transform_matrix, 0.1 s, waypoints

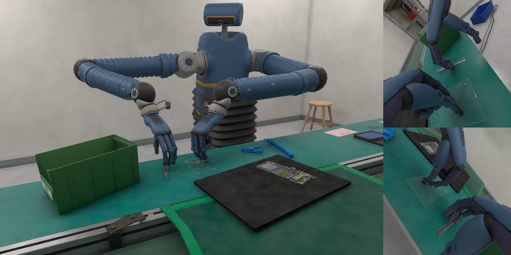R 592 -539 27, -3 -1 -100, 97 24 -4, 93, tips 15 -13 141, 23 95 142, 6 95 142, -10 96 137. L 658 -410 26, 0 1 -100, -32 95 1, 0, tips 16 -35 144, 16 -51 141, 6 -34 79, -9 -32 65. Camera 1384 -705 358, -91 32 -28, 34 94 -5
right matrix: -0.243 0.969 -0.034 0.592 0.970 0.243 -0.013 -0.539 -0.005 -0.036 -0.999 0.027; gripper: 0.093; thumb: 0.015 -0.013 0.141; index: 0.023 0.095 0.142; middle: 0.006 0.095 0.142; ring: -0.010 0.096 0.137
left matrix: -0.946 -0.325 0.000 0.658 -0.325 0.946 0.008 -0.410 -0.002 0.007 -1.000 0.026; gripper: 0.000; thumb: 0.016 -0.035 0.144; index: 0.016 -0.051 0.141; middle: 0.006 -0.034 0.079; ring: -0.009 -0.032 0.065

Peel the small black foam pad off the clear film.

right matrix: -0.238 0.971 -0.036 0.591 0.971 0.237 -0.020 -0.539 -0.011 -0.040 -0.999 0.026; gripper: 0.094; thumb: 0.015 -0.012 0.141
left matrix: -0.974 -0.226 0.002 0.659 -0.226 0.974 0.000 -0.419 -0.001 -0.001 -1.000 0.026; gripper: 0.004; thumb: 0.015 -0.026 0.145; index: 0.015 -0.057 0.142; middle: 0.006 -0.035 0.080; ring: -0.009 -0.032 0.070
